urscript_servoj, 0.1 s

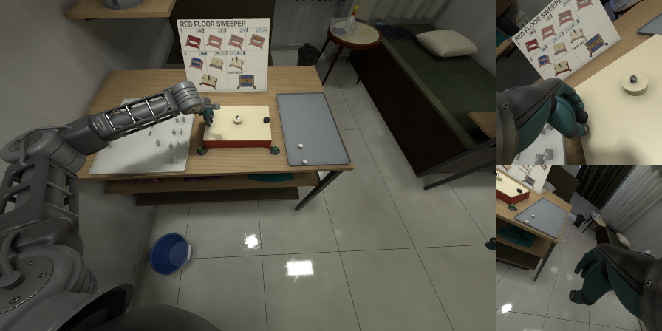R joints 64 97 -50 120 96 -64 8, 451 -408 1076, 0 0 -100, 95 30 0, 36, tips 15 21 124, 24 72 126, 6 72 125, -10 41 66. L joints 61 69 -64 103 46 -74 68, 582 428 915, 0 -1 -100, -85 -53 0, 33, tips 15 -23 125, 24 -70 125, 7 -71 125, -10 -40 66. Torso joints 298. Base. Head 29 61. Camera 217 32 1444, 42 23 -88, 49 -87 0
servoj([1.1228, 1.7007, -0.8644, 2.1005, 1.6680, -1.1246, 0.1446]) # right
rq_move(160) # right
set_thumb([0.015, 0.021, 0.124]) # right
set_index([0.024, 0.072, 0.126]) # right
set_middle([0.006, 0.072, 0.125]) # right
set_ring([-0.010, 0.041, 0.066]) # right
servoj([1.0612, 1.2107, -1.1243, 1.7928, 0.8097, -1.2924, 1.1804]) # left
rq_move(168) # left
set_thumb([0.015, -0.023, 0.125]) # left
set_index([0.024, -0.070, 0.125]) # left
set_middle([0.007, -0.071, 0.125]) # left
set_ring([-0.010, -0.040, 0.066]) # left
set_torso([0.298])
set_base([0.000, 0.000, 0.0000])
set_head([0.5090, 1.0710])

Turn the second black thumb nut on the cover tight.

rq_move(159) # right
set_middle([0.006, 0.073, 0.125]) # right
set_ring([-0.010, 0.040, 0.065]) # right
servoj([1.0902, 1.0444, -1.1153, 1.6920, 0.6991, -1.6703, 1.6134]) # left
rq_move(178) # left
set_thumb([0.015, -0.027, 0.124]) # left
set_index([0.024, -0.067, 0.125]) # left
set_middle([0.007, -0.067, 0.125]) # left
set_base([0.000, 0.000, 0.0003])
